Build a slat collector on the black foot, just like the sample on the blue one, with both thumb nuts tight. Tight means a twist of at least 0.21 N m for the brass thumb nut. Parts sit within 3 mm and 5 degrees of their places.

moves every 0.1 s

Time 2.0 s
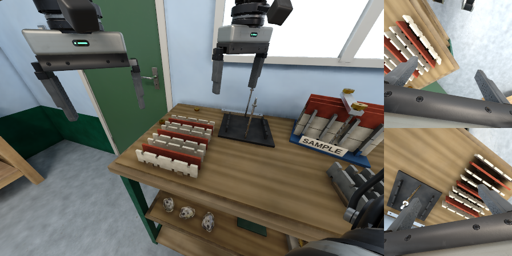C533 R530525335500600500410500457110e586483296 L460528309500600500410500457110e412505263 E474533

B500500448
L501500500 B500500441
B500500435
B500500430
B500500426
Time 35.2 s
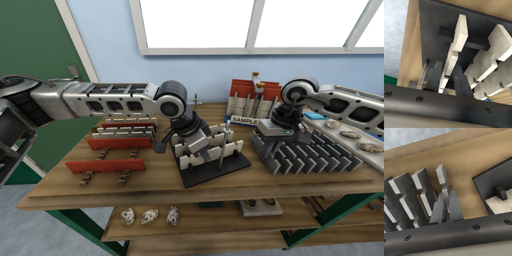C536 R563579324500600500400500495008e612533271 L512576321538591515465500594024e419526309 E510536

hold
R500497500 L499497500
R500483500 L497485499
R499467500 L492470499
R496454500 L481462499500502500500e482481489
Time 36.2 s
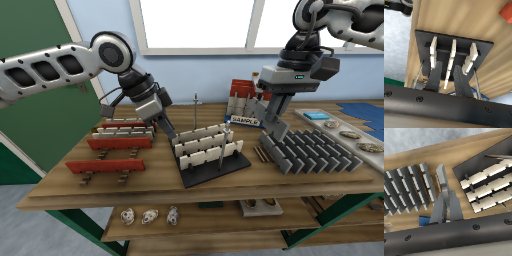C536 R553543324500600500400500491007e604509274 L484555324536593510473500596024e400520297 E510536

R461463500500495500500e468468509 L446499515499505504500
R456468500500495500500e464471509 L446500516499505504500
R452475500500495500500e461474509 L447501518499505505500
R449481501501494500500e459481510 L448501519499505505500
R447488500501494501500e458489512 L448503520499504505500
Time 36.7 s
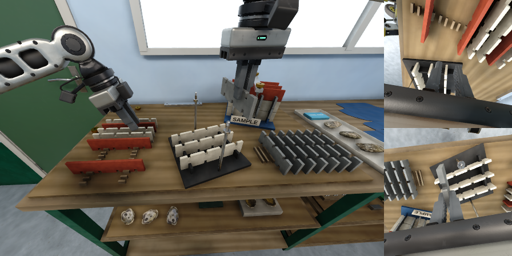C536 R527528324501600500402501481007e583494280 L455555333530595505483500598024e388524285 E510536

R446496499500494501500e459494511 L448504521499504504500
R448507498500495500500 L448506521500505504500
R452519497500495500500 L449509520500505505500
R460532498500494501500 L451515519500504505500
R469542498500494501500 L455520518500504504500
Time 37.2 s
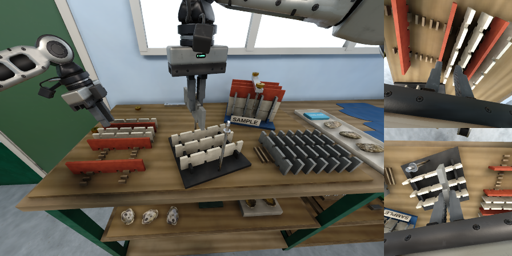C536 R502538323500600500405500470007e564496286 L427561344523597502491500600024e384527280 E510536

R478549498500495500500 L468525514500504503500
R486550499501496500500 L482525508500503502500
R493544500501497501500e501517507 L493516504
R497534500e502512505
R500519500
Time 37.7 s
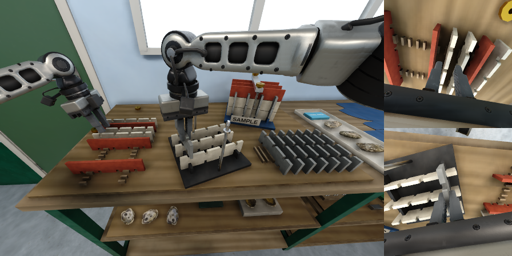C536 R496561322500600500406500465007e561505291 L420569347521598501495500600024e384530280 E510536

hold
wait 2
R500499500
hold
R500504500
R500512500499500499500
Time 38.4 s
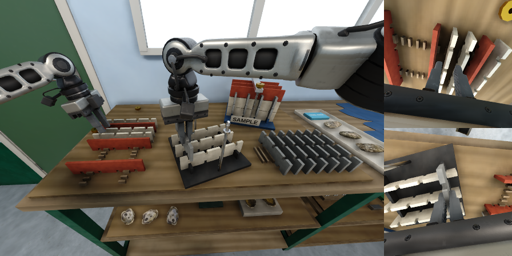C536 R496563322500600500406500465007e562506291 L420569347521598501494500600024e384530280 E510536

R500518500
R500519500500500500500
R500515500
hold
R500501500
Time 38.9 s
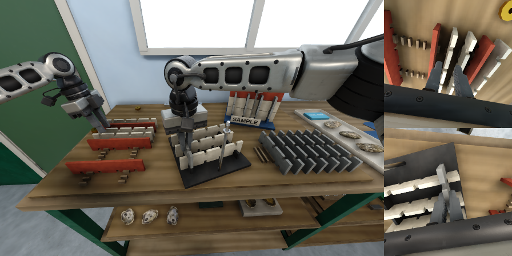C536 R496570322500600500406500465007e562510293 L420569347521598501494500600024e384530280 E510536

hold
hold
R500500500500500500517
R500499500
R500498500
R500495500
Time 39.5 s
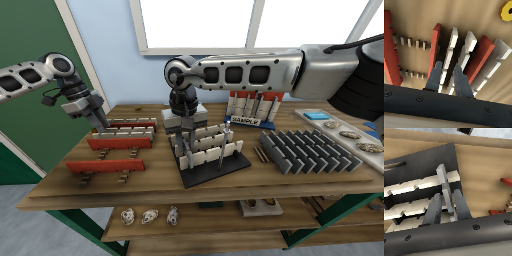C536 R496569322500600500406500465024e562510293 L420569347521598501494500600024e384530280 E510536

R500483500
R502470500
R508460500500501500500
R516455501500502500500
R528461501500503500500
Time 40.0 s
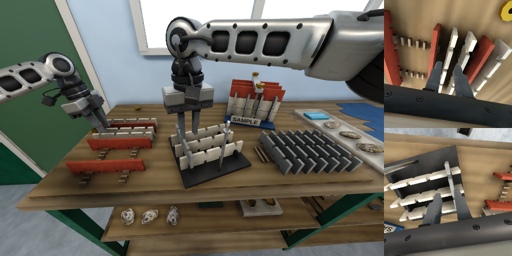C536 R500553322500600500406500467024e564503290 L420569347521598501494500600024e384530280 E510536

R538471501500505500500e528485488
R546483502499506500500e535491487
R551491502499506499500
R553497502500506500500 L500500500
R554499501500506500500
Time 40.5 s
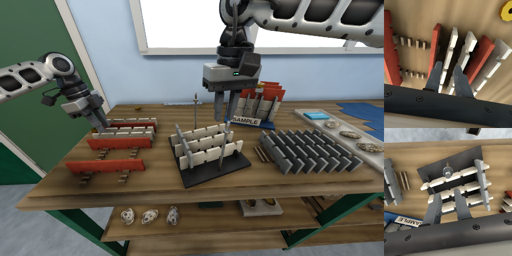C536 R525543323500600500403500476024e584499283 L420569347521598501494500600024e384530280 E510536

R554501501500505499500
R554503502500505499500e534505481
R554505501499506500500e533506479
R553506500500506500500
R549514501500506499500
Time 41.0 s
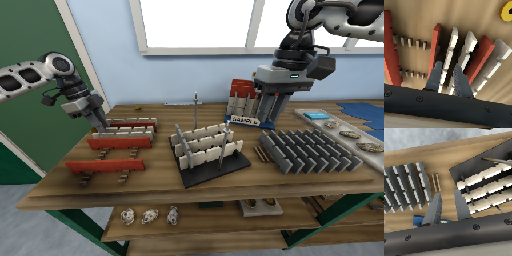C536 R554545324500600500401500487024e603503272 L420569347521598501494500600024e384530280 E510536

R544525501500506499500
R535537501500505500500
R525545500500504500500
R515549500e511518495
R508549500
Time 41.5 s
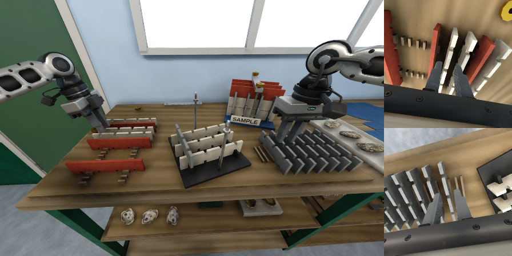C536 R571566324500600499400500495024e613514266 L420569347521598501494500600024e384530280 E510536

R503541500
R501532500
R500517500
hold
hold
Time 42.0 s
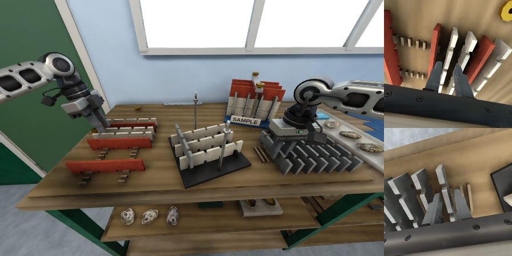C536 R572580324500600500400500495024e615520266 L420569347521598501494500600024e384530280 E510536

hold
hold
R500500500500500500476
hold
hold
hold
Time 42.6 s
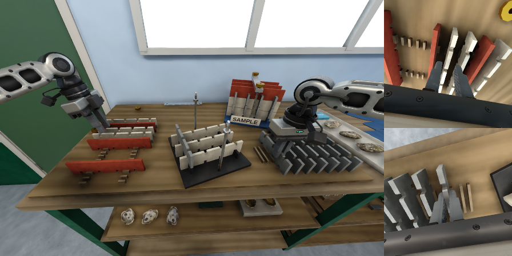C536 R572580324500600500400500495007e615520266 L420569347521598501494500600024e384530280 E510536

R500492500
R499476501
R494464506500499500500
R485460514500498500500
R476464522500496500500e475481521
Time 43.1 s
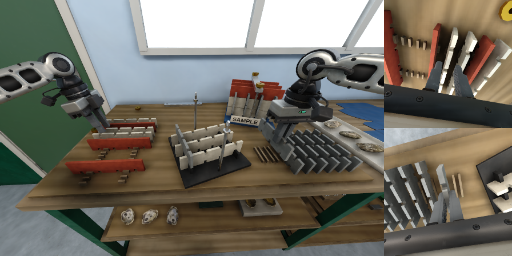C536 R568564328500600499400500493007e611515269 L420569347521598501494500600024e384530280 E510536

R468471527500494500500e467482526
R462478525500493500500
R456483520501492500500
R452490510501492500500
R450498498501493500500
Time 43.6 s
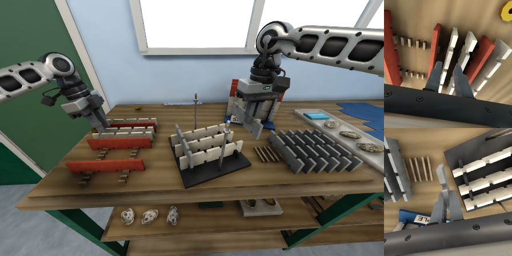C536 R545555338500600499402500479007e593508282 L420569347521598501494500600024e384530280 E510536

R450504490501493500500
R450507486500492500500
R450508484500493501500e475497510
R450508484500493501500
R456508485500495500500
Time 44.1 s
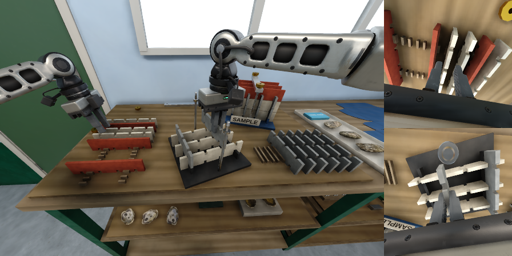C536 R518559330500600500406500466007e578507288 L420569347521598501494500600024e384530280 E510536

R464508488
R476505492
R489502497
hold
R501500500
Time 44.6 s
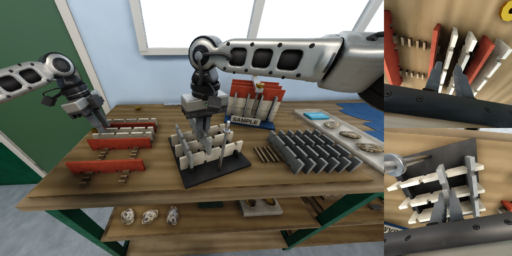C536 R509561327500600500406500466007e571508291 L420569347521598501494500600024e384530280 E510536

hold
R501504500
R501513500500499501500
R501519500
R500520500
